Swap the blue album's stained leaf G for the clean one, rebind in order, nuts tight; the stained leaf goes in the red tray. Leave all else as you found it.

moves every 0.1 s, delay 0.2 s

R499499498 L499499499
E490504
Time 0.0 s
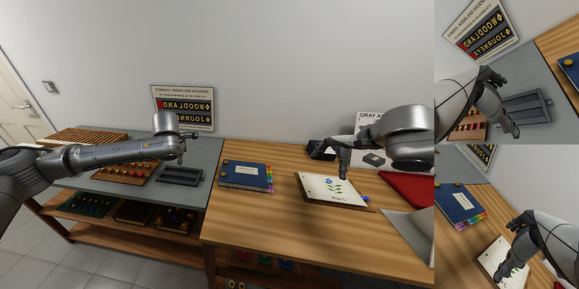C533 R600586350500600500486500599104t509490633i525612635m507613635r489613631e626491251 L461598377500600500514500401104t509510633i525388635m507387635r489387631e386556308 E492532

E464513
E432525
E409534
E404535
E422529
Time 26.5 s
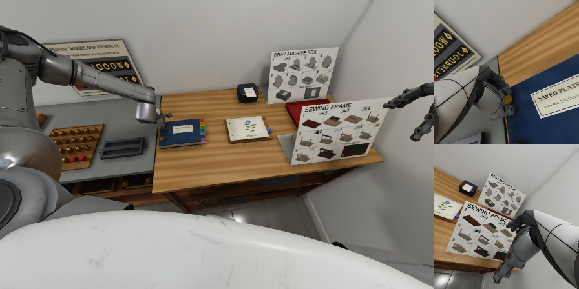C557 R632577320500600500517500599104t509490633i525612635m507613635r489613631e628482218 L423657383500600500529500404024t515470635i526430635m507430635r489457571e387538329 E509557

L499502500500478500500t502478492i499512497m500513496r500500498
L500502500500458500500t505462482i497521493m499521491r500500497
L501501499500448501500t506455474i496525490m499523488r500500497
L501500499500446501500t506455475i496523491r500500497
L501500500500446500500t506456475r500500497
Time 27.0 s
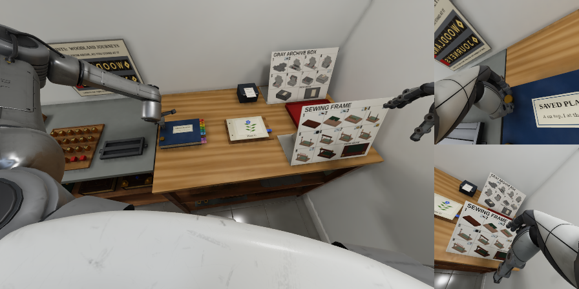C557 R632577320500600500517500599104t509490633i525612635m507613635r489613631e628482218 L424657383501600500557499418015t516464633i526432634m507433634r489457570e390541331 E509557

L501500501500446500500t506457476i495521492r500500497e527523513
L501500501500446500500t505462480i495518493m495519490r500499497
L500500501500446500500t504469486i495514495m496515493r500499497
L499500500500445500500t503475490i496511497m497512495r500499497
L498500499501446499500t502479492i497510497m500507497r500499497
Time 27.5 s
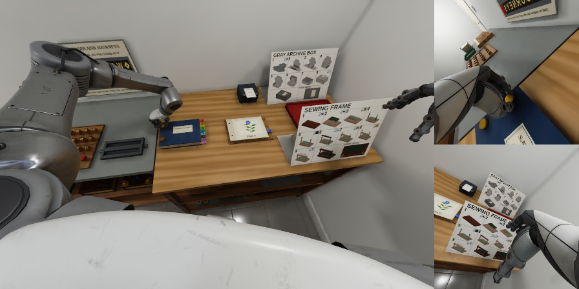C557 R632578320500600500517500599104t509490633i525612635m507613635r489613631e628483218 L424658383500600500600500504014t516463633i528434635m509433635r489456565e403553338 E509557

L498500499501447499500t502481493i497509497m500506497
L498500499500446499500t502483494r500499498
L498500498500446500500t502481493i498509497r500498499
L498500498500446500500t503475490i498512496m500509496
L498500497500446499500t504470487i498515495m500511495
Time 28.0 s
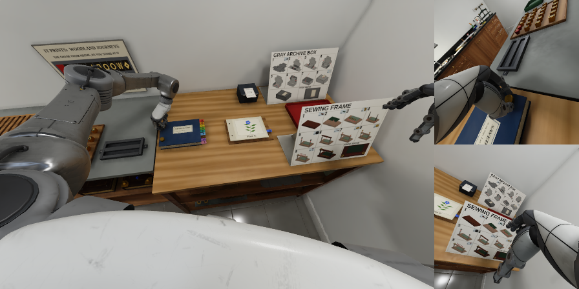C557 R632577320500600500517500599104t509490633i525612635m507613635r489613631e628482217 L424658383500600500550500586014t516464633i526432635m506435634r489455561e409566338 E509557

L498500497500446499500t504468485i497516494m500512494
L498500496500446500500t504467485
L498500496500446500500t504469486
L498500496500446499500t503469486i497515495m500511495
L498500496501446499500t503470487i497514495m500510496
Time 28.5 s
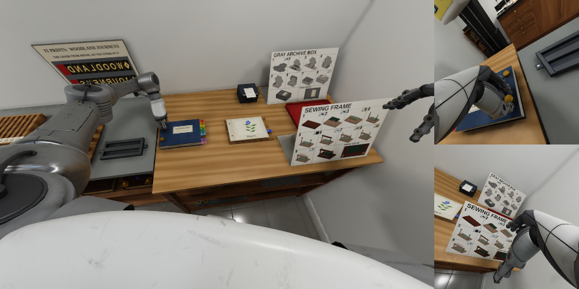C558 R632578319500600500517500599104t509490633i525612635m507613635r489613631e628482217 L423658383499600500454500589013t516464633i526433635m506435634r489453560e402575332 E509557

L499500496501446499500t503471488i497513496e450497463
L500500496500446499500t503473488m500509496
L500500496500446499500t503474489i497512496
L501500496500450499500t502478492i498509497m500506497
L501499496501469499500t502477491i498510496m500507497
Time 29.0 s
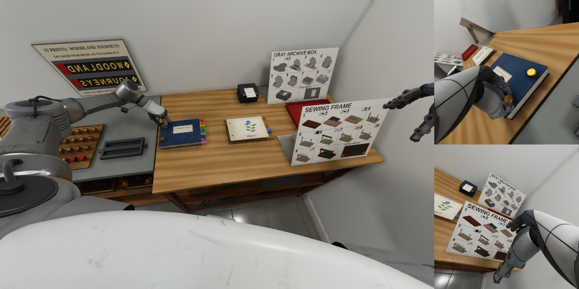C557 R632577320500600500517500599104t509490633i525612635m507613635r489613631e628482217 L423657384499600500401499510014t516464633i526433635m506435634r489453560e377574315 E509557

L501499497501488499500t502476490i498511496
Lt502475490i497513496m501509496
L502499498500500500500t503468485i497516494m500513494
Lt502474489i497513495m500510495
L502498498500502500500t501491498i499505499m500504499
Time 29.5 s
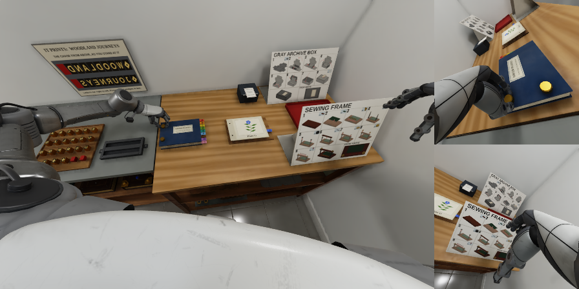C557 R632577320500600500517500599104t509490633i525612635m507613635r489613631e628482218 L423657383500600500407500462014t516463633i526432635m506434634r489453560e368570306 E509557

L502497498500504501500t500501500i500499500m500499500
L502497499500504501500
L502497498500507500500t500500499i500499500m500499500
L503495498500526500500t500500499i500499500m500499500
L504494499500547500500t500502500i500497500m500497500
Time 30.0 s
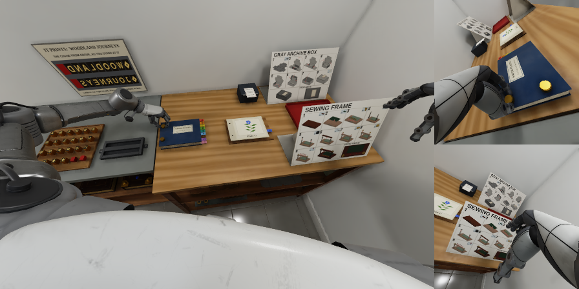C557 R632577320500600500517500599104t509490633i525612635m507613635r489613631e628482217 L423657383500600500406500466017t516465634i526431635m506433635r489453560e369570306 E509557

L504495500499557500500t499507500i500494500m500494499r500502503
L503496501499559500500t499508500m501493500r500503507
L502497500499559501500t499507501r500503507
L501497499500558501500t500502501i500500501m501498501r500501506
L501497499500559501500r500500504
